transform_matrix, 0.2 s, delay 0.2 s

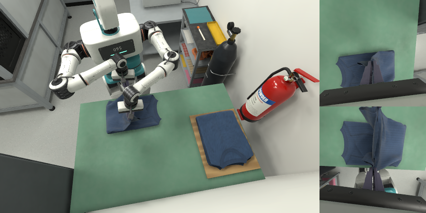R 278 -24 975, -1 -4 -100, -30 -95 4, 4. L 488 -69 976, -5 -20 -98, -14 -97 21, 7. Base. Camera 910 -28 1823, -44 16 -88, 37 93 -2
right matrix: 0.953 -0.304 -0.013 0.278 -0.304 -0.952 -0.037 -0.024 -0.001 0.039 -0.999 0.975; gripper: 0.004
left matrix: 0.989 -0.137 -0.050 0.488 -0.144 -0.968 -0.203 -0.069 -0.021 0.208 -0.978 0.976; gripper: 0.007
base: 0.000 0.000 0.000

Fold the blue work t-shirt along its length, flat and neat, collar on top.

right matrix: 0.944 -0.330 -0.011 0.281 -0.330 -0.942 -0.052 0.001 0.007 0.053 -0.999 0.953; gripper: 0.002
left matrix: 0.993 -0.108 -0.052 0.492 -0.117 -0.969 -0.216 -0.045 -0.027 0.220 -0.975 0.953; gripper: 0.008
